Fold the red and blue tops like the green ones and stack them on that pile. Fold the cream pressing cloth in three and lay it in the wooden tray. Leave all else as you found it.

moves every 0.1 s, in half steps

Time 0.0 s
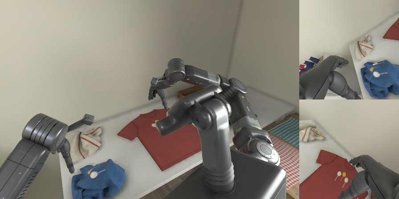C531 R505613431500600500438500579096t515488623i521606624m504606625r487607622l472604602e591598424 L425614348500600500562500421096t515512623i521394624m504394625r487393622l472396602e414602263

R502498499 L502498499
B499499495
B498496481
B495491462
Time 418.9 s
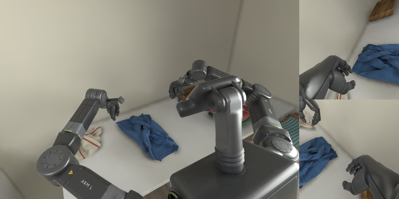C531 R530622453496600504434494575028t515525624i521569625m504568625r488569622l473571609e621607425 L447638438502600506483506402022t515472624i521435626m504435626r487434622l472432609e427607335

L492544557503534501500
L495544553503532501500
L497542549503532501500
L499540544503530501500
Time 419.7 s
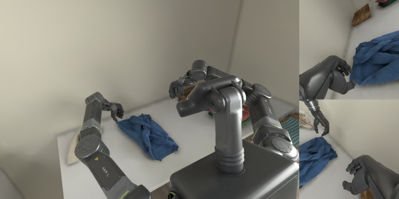C531 R531622453496600504434494575028t515525624i521569625m504568625r488569622l473571609e621607425 L446655455505600507448508415022t515472625i521435626m504435626r487434622l472432609e444617356

L502544508
L502542504500504500500
L502528499
L501510497500500500500
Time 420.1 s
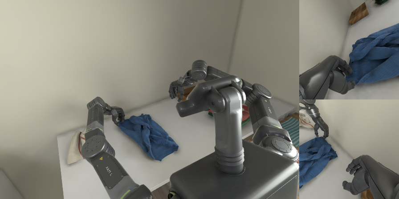C531 R530622453496600504434494575028t515525624i521569625m504568625r488569622l473571609e621607425 L446663456505600507446508416022t515472625i521435626m504435626r487434622l472432609e448621359

L501498497
hold
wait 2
L496502493
L493506490
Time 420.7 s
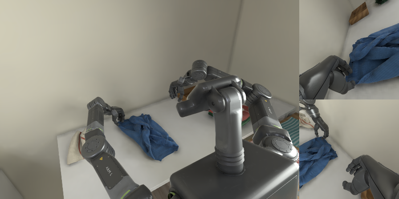C531 R531622453496600504434494575028t515525624i521569625m504568625r488569622l473571609e621607424 L446663456505600507446508416022t515472625i521435626m504435626r487434622l472432609e447621359

L493512492501500502500
L500514496
L503510496
hold
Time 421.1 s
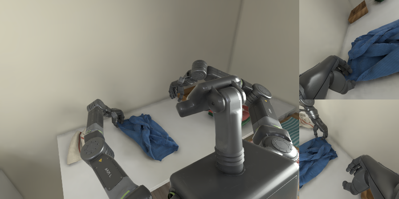C531 R531622453496600504434494575028t515525624i521569625m504568625r488569622l473571609e621607425 L445666455504600507446508416022t515472625i521435626m504435626r487434622l472432609e447623358

hold
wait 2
L503498496
hold
hold
